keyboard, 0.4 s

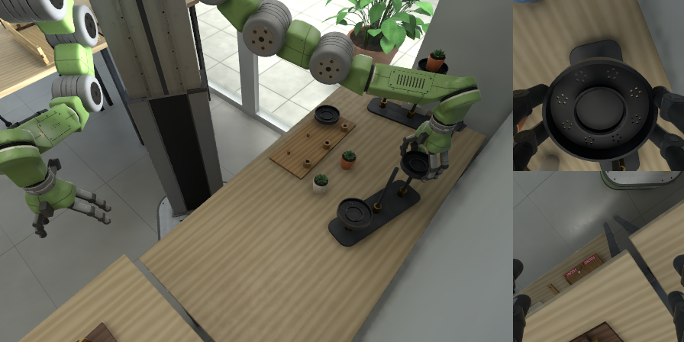R -459 689 397, 0 100 0, 97 0 23, 126, tips 18 -74 147, 18 74 147, -18 74 147, -18 -74 147. L 463 753 613, 0 100 0, 31 0 -95, 86, tips 19 53 148, 18 -50 147, -18 -50 147, -18 53 147. Base. Camera 930, -2 79 62, 100 2 0

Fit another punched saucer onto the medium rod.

L> z16 thumb 0 10 -1 index 0 -12 -1 middle 0 -12 -1 ring 0 11 -1
